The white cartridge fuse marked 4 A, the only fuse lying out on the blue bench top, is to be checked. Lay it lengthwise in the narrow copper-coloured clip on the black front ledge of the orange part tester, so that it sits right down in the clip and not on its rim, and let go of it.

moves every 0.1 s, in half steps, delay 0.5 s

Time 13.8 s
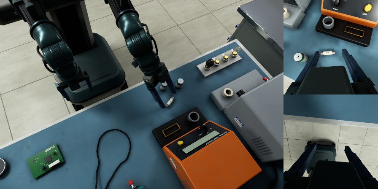C565 R450673329500600500412500452080e436611349 L536662319547581466442500419064e496611364

L509506503504500507500
L518516505511500513500
L520524502514502518500
L517526501516502522500
L510520499515500520500
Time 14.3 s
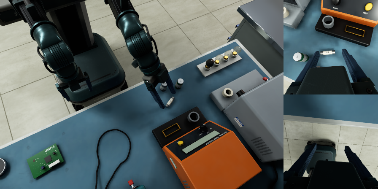C565 R450673329500600500412500452080e435611349 L536662319547581466442500419064e496611364

L506514498511500515500
L502506499505500509500
hold
hold
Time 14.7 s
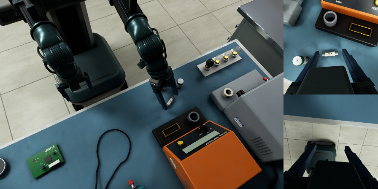C565 R450673329500600500412500452080e435611349 L540667320536589474441500419064e506611359

L498496501500500500483
hold
hold
hold
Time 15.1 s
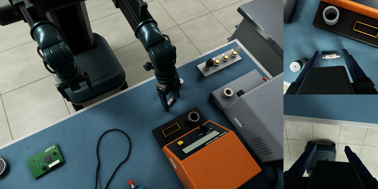C565 R450673329500600500412500452080e435611349 L540669319529593478441499419064e511611356

hold
hold
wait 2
L499496503500500500496
L499494503499500498500
